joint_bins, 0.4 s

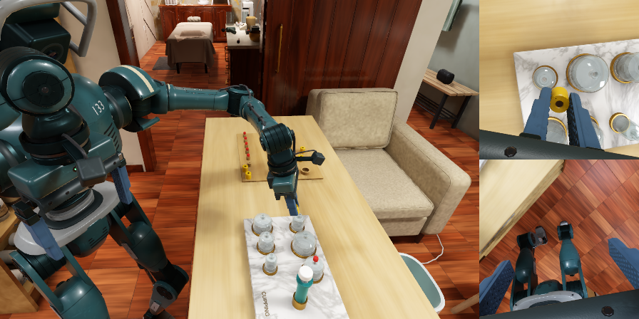R joints 124 42 -88 114 -57 101 -104, 341 -142 331, 0 0 -100, 0 -100 0, 110. L joints 76 48 -75 98 66 -87 63, 541 247 117, 30 6 -95, 24 -97 1, 20. Torso joints 420. Base. Camera 667 -290 637, -39 72 -57, 88 48 0

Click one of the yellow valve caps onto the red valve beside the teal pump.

128 128 128 128 128 128 128 255 135 80 125 83 113 138 101 24 128 128 128 128
